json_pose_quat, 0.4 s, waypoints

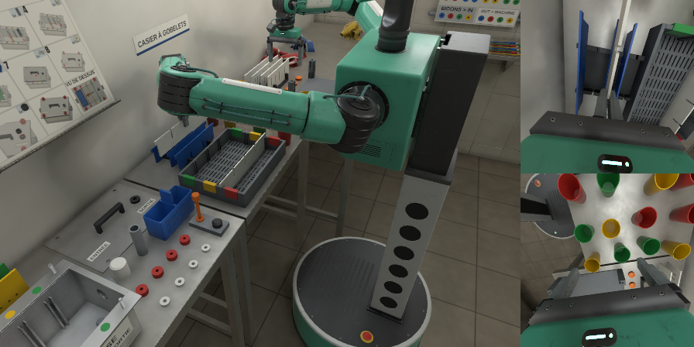R 475 -242 1108, -1 0 -100, 100 5 -1, 110. L 687 147 985, 0 0 -100, -100 -4 0, 4. Base. Camera -105 993 1618, 40 -68 -61, -88 -48 -4
{"right": {"position": [0.475, -0.242, 1.108], "rotation": [0.002, -0.689, -0.725, 0.002], "gripper": 0.110}, "left": {"position": [0.687, 0.147, 0.985], "rotation": [0.001, 0.722, -0.692, 0.002], "gripper": 0.004}, "base": [0.000, 0.000, 0.000]}

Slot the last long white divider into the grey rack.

{"right": {"position": [0.475, -0.241, 1.108]}, "left": {"position": [0.520, 0.161, 0.975], "rotation": [0.004, 0.722, -0.692, -0.004], "gripper": 0.000}}
